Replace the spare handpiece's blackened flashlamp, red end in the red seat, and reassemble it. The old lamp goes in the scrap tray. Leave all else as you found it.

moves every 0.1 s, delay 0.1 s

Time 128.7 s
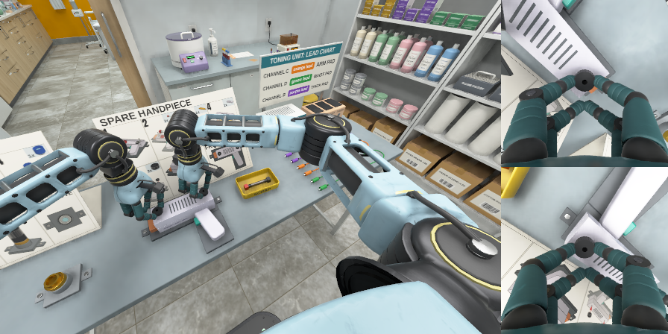C546 R462613335494600502461500408018t518483631i519518631m481507627r481495627e542560327 L432614318507600498470500405018t519517631i519483631m481494627r481506627e398559249

R501499499500501500500
hold
hold
hold
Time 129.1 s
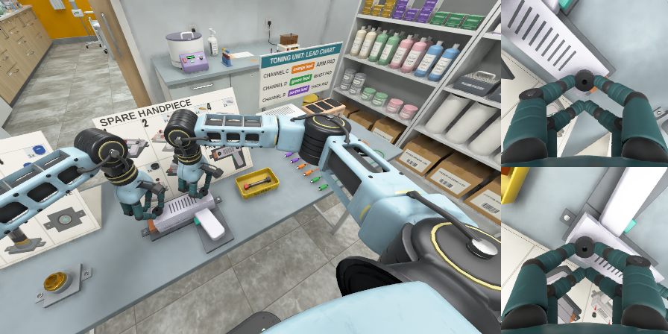C546 R462613336495600502460500408018t518483631i519518631m481507627r481495627e542560327 L432614319506600498469500405018t519517631i519483631m481494627r481506627e398559249

R501499498500499500500t500507498i499490497m500496499r500503499 L500499499500499500500t500493498i500511497m500504499r500496499
R501499498500496500500t500501500i500501500m500501500r500501500 L500499499499496500500t500499500i500499500m500501500r500501500
R501499496500487501500t500498500i500502500m500502500r500498500 L500499497499487499500t500502500i500498500m500498500r500502500
R500499495500475502500t500496500i500504500m500504500r500496500 L500500495499475499500t500504500i500496500m500496500r500504500
R500499492500457503500t500494499i500506499m500509501r500489501 L500500491500457498500t500506499i500494499m500489501r500510501
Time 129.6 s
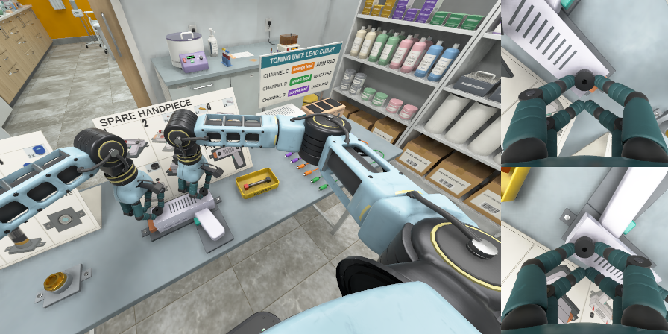C546 R462613335493600501472500404024t518480631i519520631m481509627r481493627e542560327 L432614318507600498481500402023t519520631i519480631m481492628r481508628e397559249

R501499490500441503500t501494500i500506500m500511503r500487503 L501500489500441498500t500506500i500495500m500488503r500512503
R503499489500431502500t501497500i500502500m500511503r500488503 L503500487501431498500t500502500i500498500m500488503r500511503
R504499489500427501500m500508502r500491502 L505500488500427499500m500492502r500508502
R506499490501426500500t500501500m500505501r500494501 L508499489499426500500m500495501r500505501
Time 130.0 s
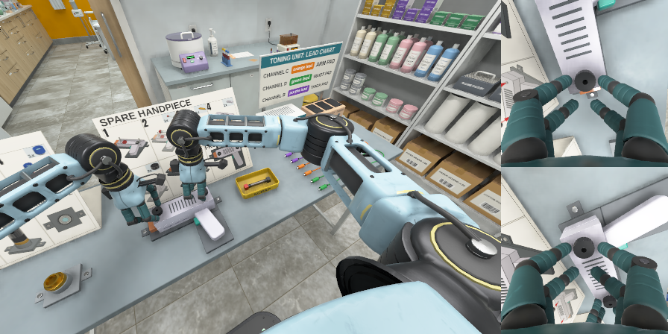C546 R462613332492600497533500406033t519476631i519525631m481519630r481481630e543561327 L432614315508600504542500409032t519524631i519476631m481481630r481519630e393560244

R508500491501426499500m500503501r500496501 L510499491498426501500m500497501
R510500493503426499500e497495500 L512499494496426502500r500502501
R511500495504426499500e499492501 L513499496495426502500
R511500497505426500500m500501500 L513498499494426501500m500499500e512500515
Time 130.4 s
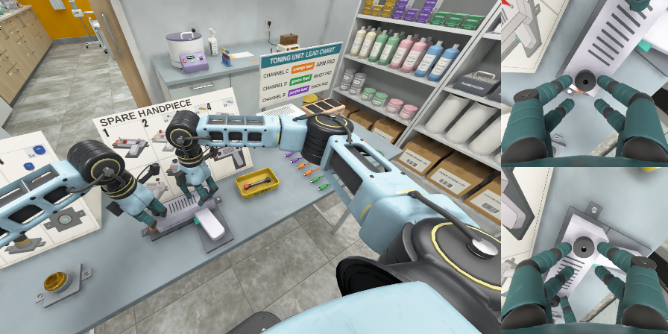C546 R465613329498600494597500474031t518476631i519524631m481523631r481477631e543559327 L436614313502600505599499484031t519523631i519477631m481477631r481523631e394561245

R512501499506426500500 L513498502494426499500e513500516
R512500501507426502500 L511497505494426498500
R511500504507426503500 L510499506494426496500
R510500507505427504500 L508498507495426495500
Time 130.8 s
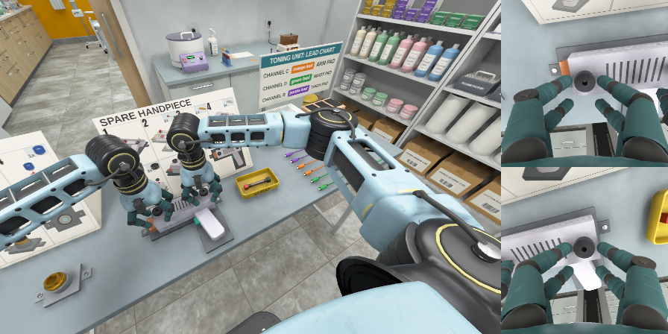C546 R469613329499600500588501547031t518476631i519524631m481524631r481477631e546557328 L439613314501600500583499556030t519523631i519477631m481477631r481523631e398560250

R508500508504427505500 L506498509497426495500
R506501510502426505500 L503498510498426495500
R504500511501426505500 L501499510499426496500
R501500511500426504500 L499500509500426497500
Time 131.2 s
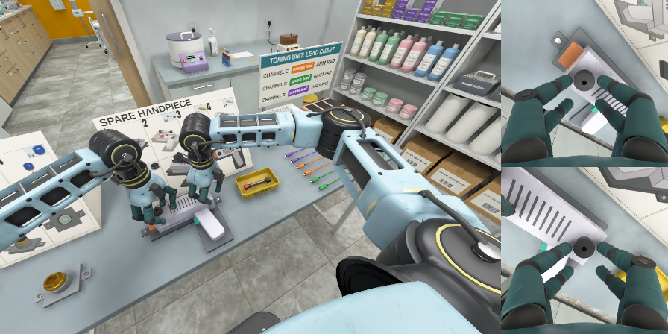C546 R471613332493600501522500598031t518476631i519524631m481524631r481477631e552557328 L441613317508600499512500599030t519523631i519477631m481477631r481523631e399562250

R498500511500426503500 L496500508500426499500
R495500510500426501500 L494500508500426500500
R493499509501427500500 L493499507499428501500
R492499507502433499500 L493499505498434502500
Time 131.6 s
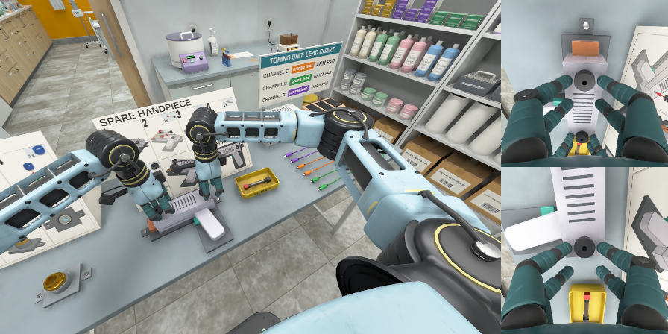C546 R470614336492600494440500580031t518476631i519524631m481524631r481477631e549558328 L440613320507600506432500573030t519523631i519477631m481477631r481523631e399563250

R492499504503443499500 L493500503498443502500
R494499501502462499500 L495500501498462501500
hold
L500499499500494500500
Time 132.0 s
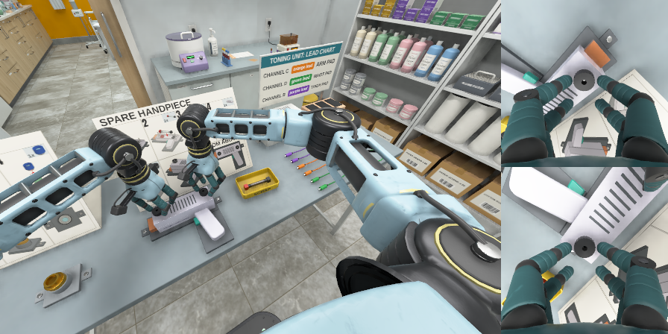C546 R468613338498600493404500529031t518476631i519524631m481524631r481477631e545557327 L438613322501600506402500520030t519523631i519477631m481477631r481523631e400563251

hold
hold
hold
Rt500505500i500490500m500490500r500509500 Lt500495500i500505500m500505500r500494500
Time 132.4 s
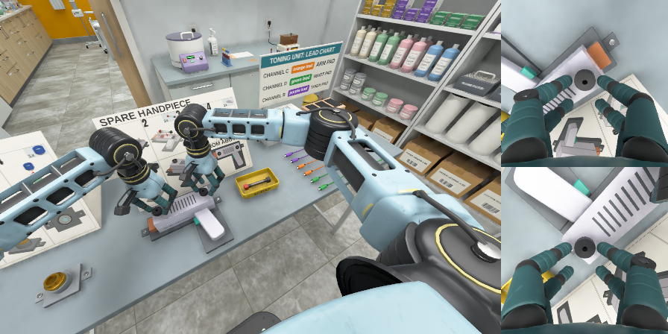C546 R468613338498600493404500529031t518476631i519524631m481524631r481477631e544557327 L438613322501600507402500519030t519523631i519477631m481477631r481523631e400563251

R501499499500501500500 L500500499500501500500
R501499499500502500500t500505500i500495500m500495500r500505500 L500500499500502500500i500505500r500494500
R501500499500505500500t500505500i500501500m500496500r500504500 L501499499500505500500t500495500i500505500m500505500r500494500
R503500498500513501500t500502499i500495498m500497499r500503499 L502499498501513500500t500495500i500501500m500505500
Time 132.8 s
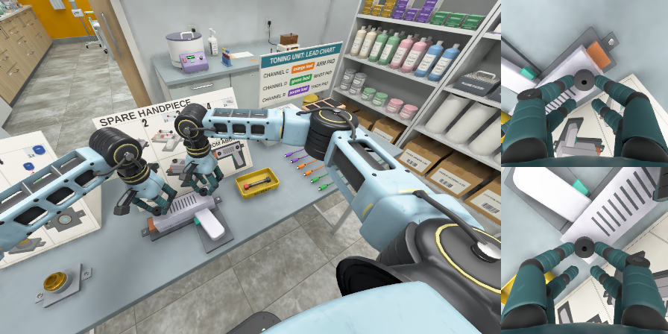C546 R468613338498600493405500531022t518481631i519519632m481516631r481484631e545557327 L438613322501600506402500521022t519519631i519481631m481481631r481517631e400563251

R505500498499525501500t500507497i500486495m500489496r500510496 L504499497502525500500t500499500i500502499m500501500r500498499
R507500496499543501500t500510495i500479492m500484493r500516493 L506499495502543499500t500495498i500509497m500507498r500492497
R508500493498559501500t500508497i500484494m500489495r500511495 L508499494502559498500t500491496i500518493m500513494r500486493
R509500490499569501500t500509497i500483494m500493497r500507497 L508499492502569498500t500488495i500521491m500517492r500483492
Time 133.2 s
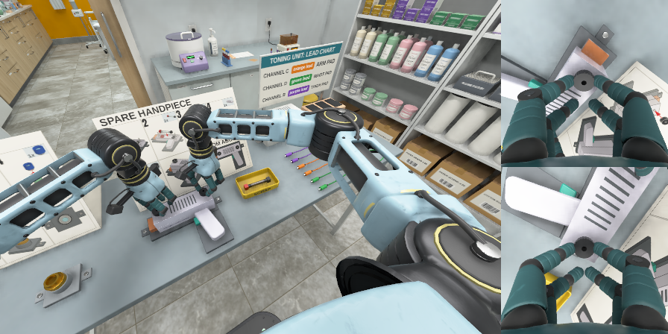C546 R470614337493600494433500574019t518482630i519517631m481506627r481493627e549558327 L440613320506600507426500567019t519517631i519482631m481491628r481507628e399563250

R507499488499573500500t500511497i500482493m500493497r500507497e515499500 L507499490501573499500i500520492m500513494
R504499487500573499500t500512496i500480492m500492496r500508496e507498500 L505499489500574501500t500487495i500521491m500509496r500491496
R502499486500574497500e499497500 L503500488500574502500i500521492
R499499486499574496500m500492496e490499500 L500500488500574503500
